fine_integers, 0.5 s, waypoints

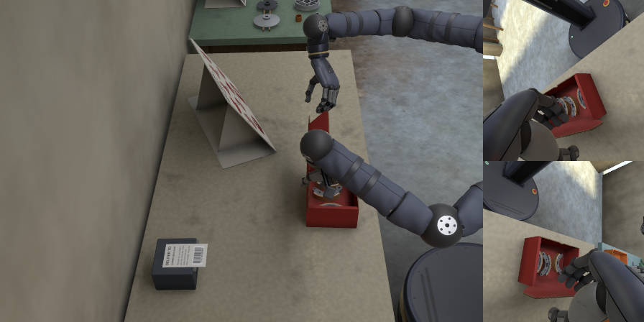R 604 -170 243, 43 20 -88, -76 61 -23, 38, tips 15 20 124, 21 73 125, 4 73 126, -13 73 122, -27 76 109. L 616 152 238, 47 -29 -84, 85 40 34, 37, tips 15 -21 125, 21 -73 125, 4 -73 125, -13 -74 122, -28 -76 109. Base. Camera 662 1127 1251, 10 -72 -69, -100 -7 -7
60362,-16983,24325,-12073,23594,-166,3775,1458,1994,12415,2110,7279,12506,388,7259,12565,-1282,7338,12162,-2692,7577,10872,61593,15161,23769,14638,21023,431,3730,1524,-2072,12467,2091,-7283,12522,401,-7322,12494,-1252,-7385,12202,-2776,-7563,10920,0,0,0

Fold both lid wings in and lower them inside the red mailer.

61218,-16614,23693,-14363,21247,-549,3768,1456,1990,12414,2107,7213,12518,390,7264,12562,-1280,7343,12158,-2695,7560,10873,61613,15152,23756,14639,21023,428,3726,1536,-2077,12470,2093,-7264,12571,398,-7287,12543,-1254,-7373,12202,-2768,-7631,10909,-1,0,1
